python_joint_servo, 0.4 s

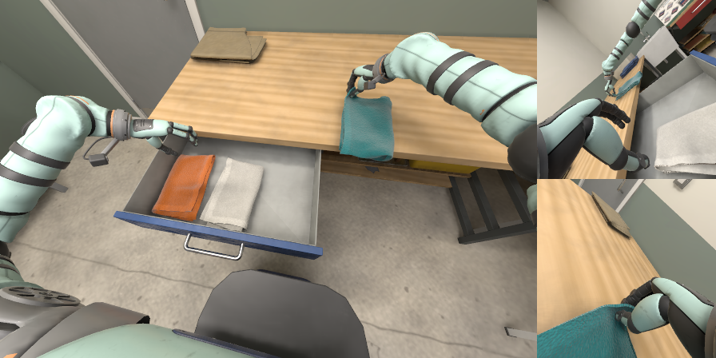R joints 95 40 -76 49 103 -48 13, 766 -130 842, 9 5 -99, 87 48 10, 0, tips 16 38 102, 18 48 106, 5 44 104. L joints 10 70 14 113 134 -74 -27, 455 312 871, 15 -30 -94, -42 84 -34, 53, tips 13 -6 105, 18 -72 105, 4 -72 105. Torso joints 141. Base. Head 12 46. Camera 206 17 1230, 47 14 -87, 19 -98 -5
right.servo_j([1.664, 0.694, -1.321, 0.854, 1.801, -0.832, 0.227])
right.gripper.move(0.000)
right.move_thumb(0.016, 0.038, 0.102)
right.move_index(0.018, 0.048, 0.106)
right.move_middle(0.005, 0.044, 0.104)
left.servo_j([0.174, 1.227, 0.246, 1.979, 2.344, -1.294, -0.466])
left.gripper.move(0.053)
left.move_thumb(0.013, -0.006, 0.105)
left.move_index(0.018, -0.072, 0.105)
left.move_middle(0.004, -0.072, 0.105)
torso.move(0.141)
base.move(0.000, 0.000, 0.000)
head.move(0.201, 0.800)

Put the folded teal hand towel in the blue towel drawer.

right.servo_j([1.657, 0.690, -1.320, 0.850, 1.796, -0.825, 0.223])
right.gripper.move(0.017)
right.move_thumb(0.012, 0.022, 0.105)
right.move_index(0.018, 0.053, 0.105)
right.move_middle(0.003, 0.055, 0.105)
